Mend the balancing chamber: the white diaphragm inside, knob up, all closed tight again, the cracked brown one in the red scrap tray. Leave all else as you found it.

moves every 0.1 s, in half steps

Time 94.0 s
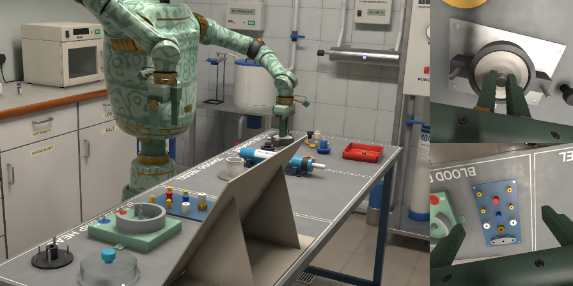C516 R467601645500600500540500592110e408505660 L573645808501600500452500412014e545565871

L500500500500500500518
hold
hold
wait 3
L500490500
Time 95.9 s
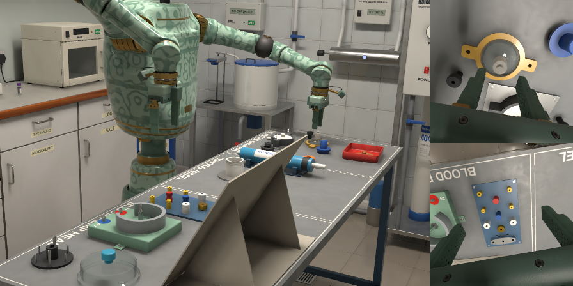C516 R467601645500600500540500592110e408505660 L606635810499600500453499412044e553561854

L508504502
hold
hold
L500510500
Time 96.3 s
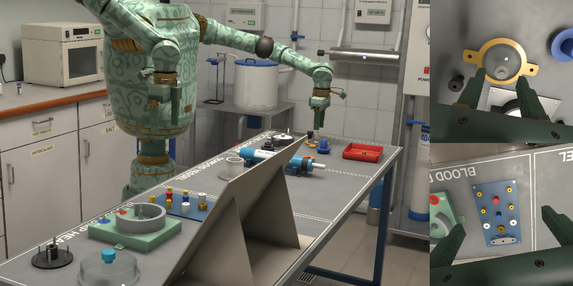C516 R467601645500600500540500592110e408505660 L608636810500600500453500412044e553562853

L500520500
L498528499
L498532501
L498530499
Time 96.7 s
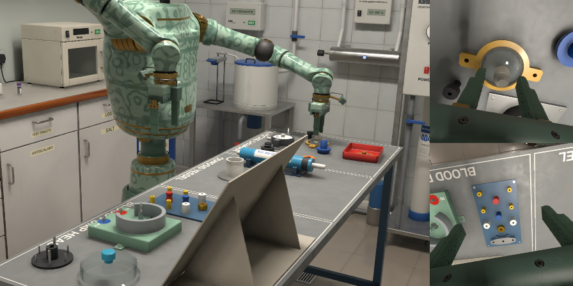C516 R467601645500600500540500592110e408505660 L608642810500600500452500412044e553564851

L498524499
L499514502
hold
L500500500
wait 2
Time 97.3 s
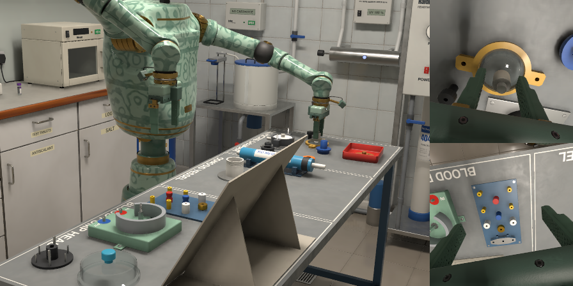C516 R467601645500600500540500592110e408505660 L608645810500600500453500412044e553566850

L498498499
L498498499500500500470
hold
hold
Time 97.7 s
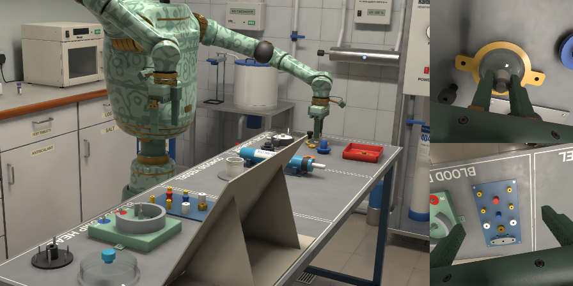C516 R467601645500600500540500592110e408505660 L608645810500600500453500412022e552566850

hold
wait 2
L498476501
L496448501
L485422500
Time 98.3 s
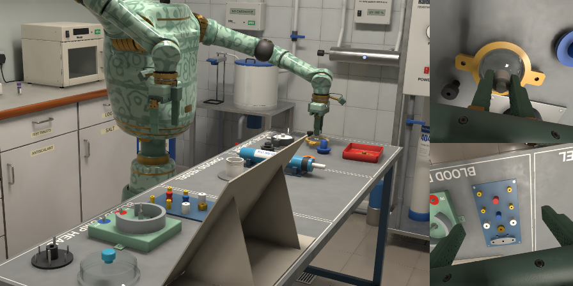C516 R467601645500600500540500592110e408505660 L608640810500600500453500412022e553564852

L467414499
L432434499
L399462498
L380486496
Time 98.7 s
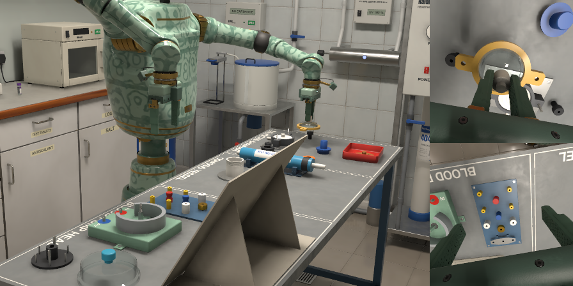C516 R467601645500600500540500592110e408505660 L598628809501600500452500412022e551556865

L376496495
L397510497
L428516498
L461518499
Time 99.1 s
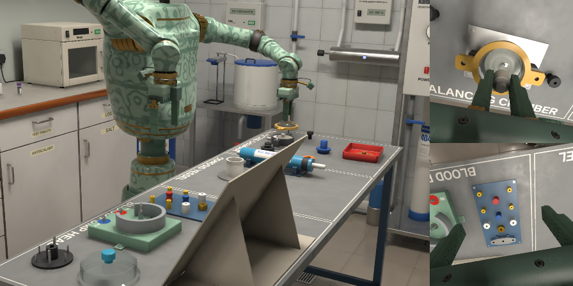C516 R467601645500600500540500592110e408505660 L574628808500600500452500412022e546557873

L485512500
hold
hold
hold
L500500500
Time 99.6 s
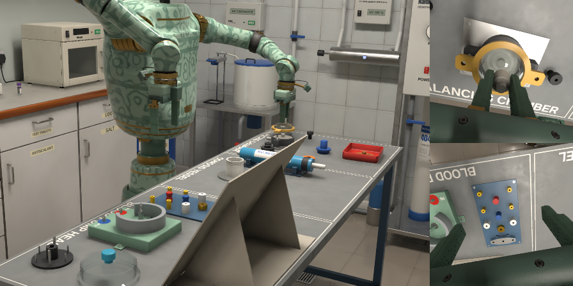C516 R467601645500600500540500592110e408505660 L573630808500600500452500412022e546558873

L500504500
L500506500
L500508500
L500508500
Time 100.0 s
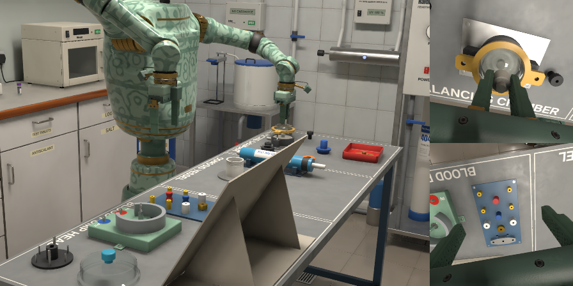C516 R467601645500600500540500592110e408505660 L573631808500600500453500412022e546559873

L500510500
L500510500
L500510500
L500510500
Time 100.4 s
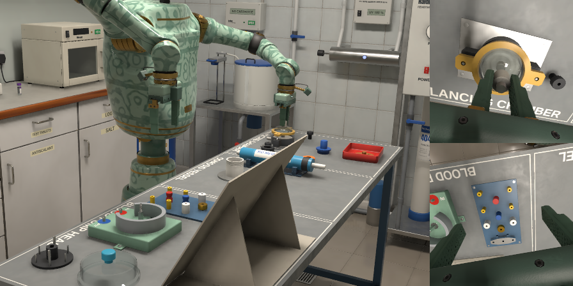C516 R467601645500600500540500592110e408505660 L573633808500600500452500412022e546560872

L500510500
L498510499
L498510499
L499510502
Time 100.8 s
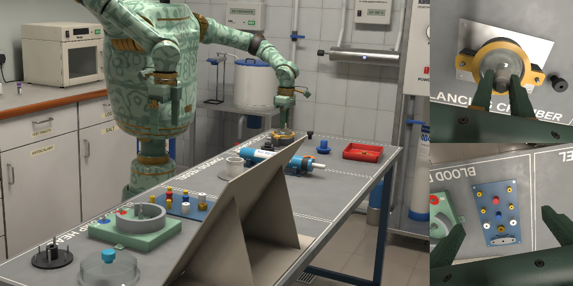C516 R467601645500600500540500592110e408505660 L573636808500600500453500412022e546561872

L499510502
L498510499
L498508499
L500498500
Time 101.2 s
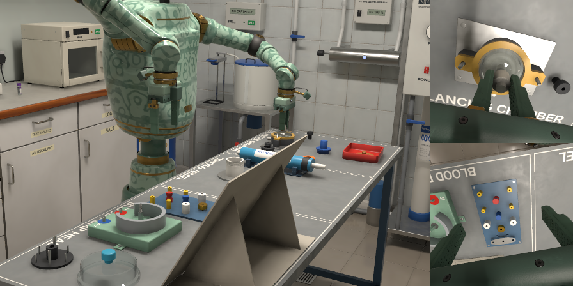C516 R467601645500600500540500592110e408505660 L573637808500600500453500412022e546562872

hold
hold
hold
hold
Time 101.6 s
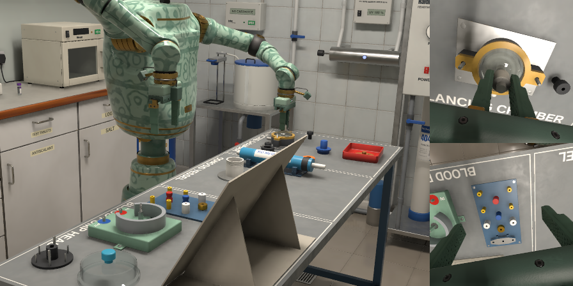C516 R467601645500600500540500592110e408505660 L573637808500600500452500412022e546561872

hold
L500500500500500500521
hold
hold
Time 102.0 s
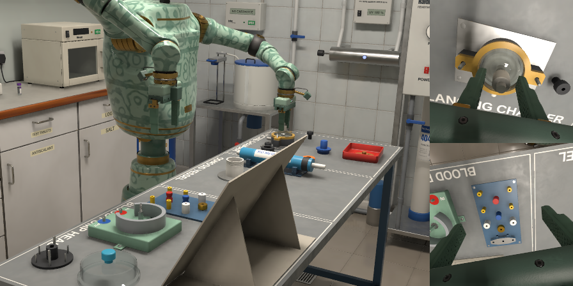C516 R467601645500600500540500592110e408505660 L573637808500600500452500412043e546562872

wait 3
L498490499501496498500
L498478499499488498500
L500464500498480499500
L498458499500476500500
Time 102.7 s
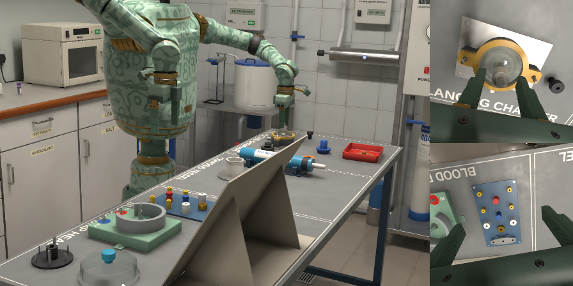C516 R467601645500600500540500592110e408505660 L573633808501600500460500409043e546560873

L489462486500470500500
L476474468500464500500
L457488440500452500500
L442496421502442501500
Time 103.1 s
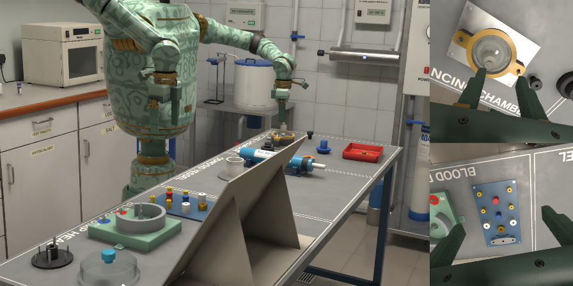C516 R467601645500600500540500592110e408505660 L568628801501600500485500401043e547560870

L437510415502434501500
L444526421500432500500
L458550444498432499500
L474566467498438499500
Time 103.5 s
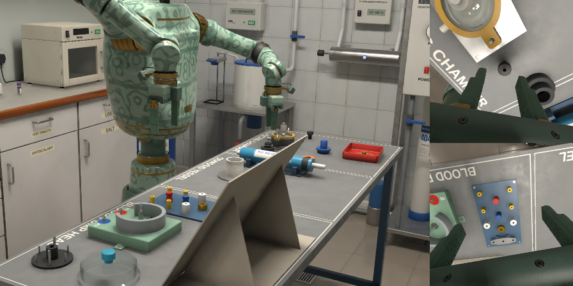C516 R467601645500600500540500592110e408505660 L557633785501600500533500406043e549570857

L489560486500456500500
L497540495500474500500
L500518500498488499500
hold
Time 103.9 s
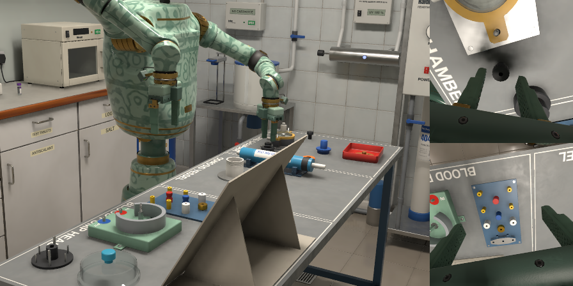C516 R467601645500600500540500592110e408505660 L556642783500600500553500415043e547577855

L499500502
hold
L500502500
L498512499
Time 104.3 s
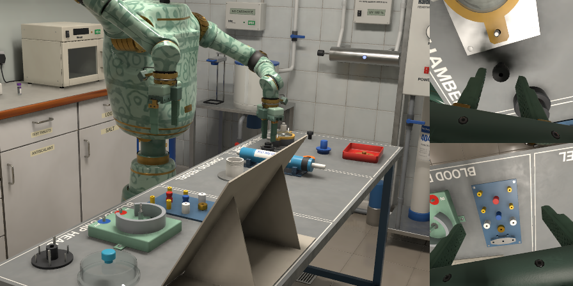C516 R467601645500600500540500592110e408505660 L556643783501600500553499415043e547577855

L498522499
L500528500
L500526500
L499518502
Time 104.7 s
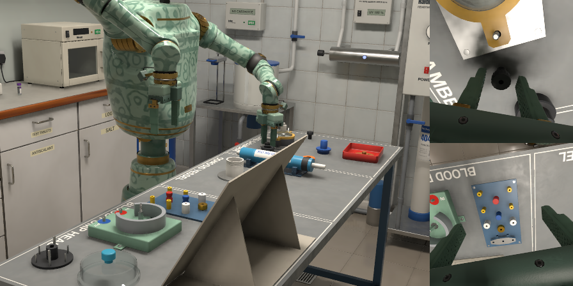C516 R467601645500600500540500592110e408505660 L556649783500600500553500415043e546579854

L499506502500500500500
hold
L500498500
L500498500500500500468
hold
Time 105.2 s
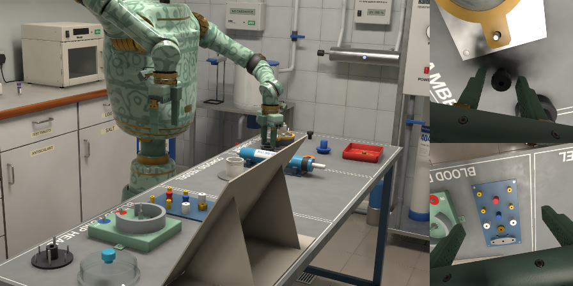C516 R467601645500600500540500592110e408505660 L556649784500600500553500415043e546580854

hold
hold
hold
hold
L500494500500492500500
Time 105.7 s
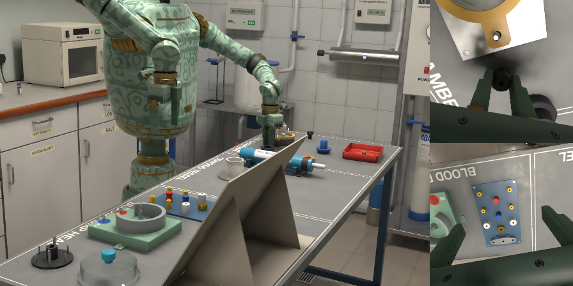C516 R467601645500600500540500592110e408505660 L556649784500600500553500415024e546580854

L500486500500484500500
L500472500500468500500
L500458500500452500500
L503442503502428501500e508480507
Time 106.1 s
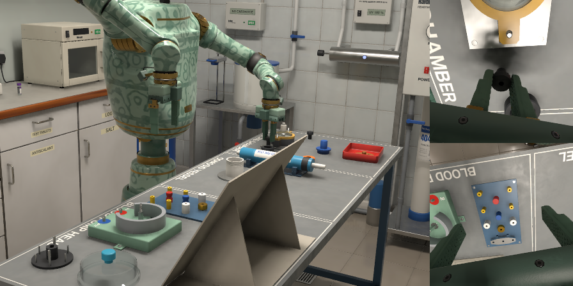C516 R467601645500600500540500592110e408505660 L556643784500600500571499429024e546579855

L507434510502408501500e511472512
L517440522500396500500e505478520
L526456533500396500500e494492527
L538478542502400501500
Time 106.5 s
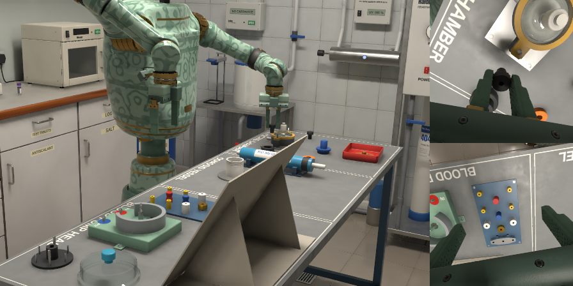C516 R467601645500600500540500592110e408505660 L560631789500600500600500501024e546575859

L540496547502406501500
L531510536500428500500
L517514520500454500500
L506510508500478500500
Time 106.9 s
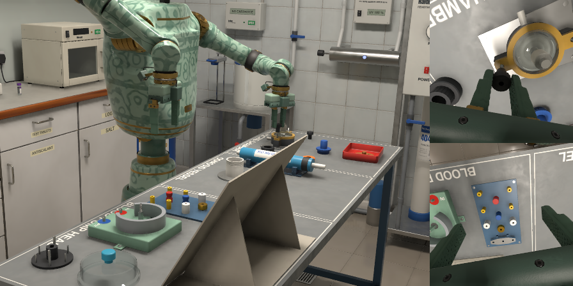C516 R467601645500600500540500592110e408505659 L566633795499600500589500546024e543577864

hold
L498500499501500498500
hold
hold
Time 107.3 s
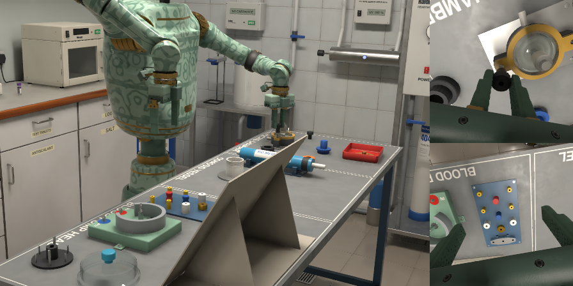C516 R467601645500600500540500592110e408505659 L566633795500600500588500547024e543578864

hold
L499502502
L498504501
L498508501
L498510499
